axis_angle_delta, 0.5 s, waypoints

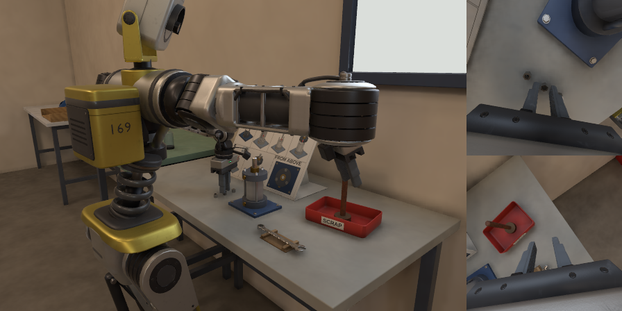R 361 -378 199, 37 -18 -91, -45 -89 0, 32. L 399 134 24, 0 0 -100, -95 -31 0, 22. Base. Camera -364 -765 473, 64 72 -26, 74 -67 -2

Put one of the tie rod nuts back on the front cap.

right position: 0.0 0.0 0.0
left position: 0.0 0.0 -0.6; rotation: -0.12 -0.23 -0.97 0.4; gripper: 0.0
base: 0.0 0.0 0.0
